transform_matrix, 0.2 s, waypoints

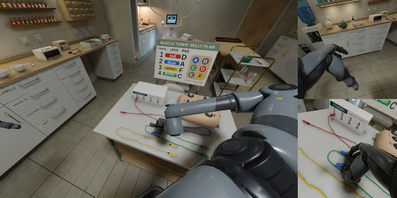R 396 -235 26, 8 29 -95, 79 -60 -12, 9, tips 17 28 108, 26 64 109, 6 44 75, -13 40 67. L 580 364 266, 40 -27 -88, -64 -77 -6, 71, tips 17 13 122, 29 -105 124, 6 -44 75, -13 -40 67. Base. Head -27 42. Camera 125 -38 594, 66 -34 -67, -45 -89 0
right matrix: 0.609 0.789 0.077 0.396 0.742 -0.602 0.294 -0.235 0.279 -0.122 -0.953 0.026; gripper: 0.009; thumb: 0.017 0.028 0.108; index: 0.026 0.064 0.109; middle: 0.006 0.044 0.075; ring: -0.013 0.040 0.067
left matrix: 0.657 -0.640 0.399 0.580 -0.585 -0.766 -0.267 0.364 0.477 -0.057 -0.877 0.266; gripper: 0.071; thumb: 0.017 0.013 0.122; index: 0.029 -0.105 0.124; middle: 0.006 -0.044 0.075; ring: -0.013 -0.040 0.067
base: 0.000 0.000 0.000
head: -0.472 0.733

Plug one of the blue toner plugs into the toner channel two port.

right matrix: 0.612 0.787 0.081 0.400 0.739 -0.606 0.295 -0.227 0.281 -0.121 -0.952 0.010; index: 0.026 0.065 0.109
left matrix: 0.658 -0.640 0.396 0.580 -0.584 -0.766 -0.268 0.364 0.475 -0.055 -0.878 0.266; index: 0.029 -0.106 0.124
head: -0.470 0.734
